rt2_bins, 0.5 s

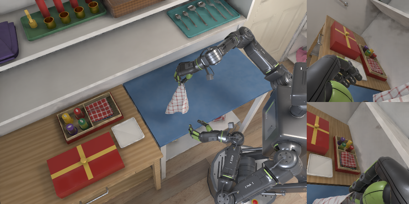R 562 -80 1181, 19 4 -98, 96 21 19, 0, tips 14 39 125, 22 49 125, 4 49 126, -13 47 122, -27 49 109. L 451 52 1012, 70 -67 -25, -69 -72 1, 40, tips 15 -20 124, 21 -74 125, 4 -75 125, -12 -75 122, -27 -77 109. Base. Camera 488 698 2206, 15 -52 -84, -97 -22 -4

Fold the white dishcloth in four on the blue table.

0 126 130 134 127 130 129 255 128 128 128 128 128 128 128 128 128 128 128 128 128 128 128 128 128 128 128 128 128 149 128 128 128 128 128 128 128 128 128 128 128 128 128 128 128 128 128 128
